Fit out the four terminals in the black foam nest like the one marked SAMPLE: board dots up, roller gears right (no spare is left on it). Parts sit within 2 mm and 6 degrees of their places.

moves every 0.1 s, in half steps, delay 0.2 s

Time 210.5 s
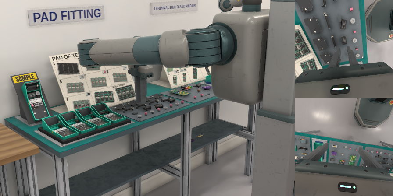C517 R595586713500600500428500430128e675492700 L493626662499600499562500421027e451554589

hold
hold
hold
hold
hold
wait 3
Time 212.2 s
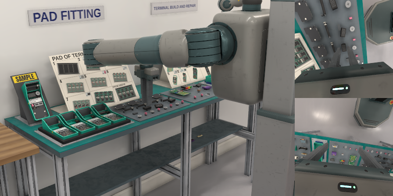C517 R595586713500600500428500430128e675492700 L498629665499600500561500421027e453555592

hold
hold
hold
hold
L500498498500500498489
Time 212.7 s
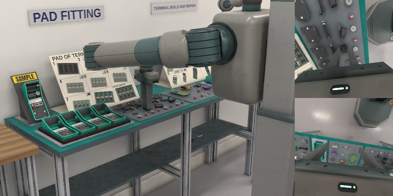C517 R595586713500600500428500430128e675492700 L498633665499600500561500421027e454557592

hold
hold
L500498498500500500500
L500490498500500500496
L500478496500500502500
L485466489
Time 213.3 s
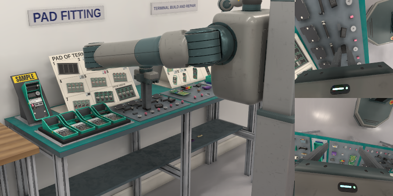C517 R595586713500600500428500430128e675492700 L498633665500600500561500421019e454557592

L462464473
L430466455500498500500
L405468439500496500500
L390470430500494498500
L386474427
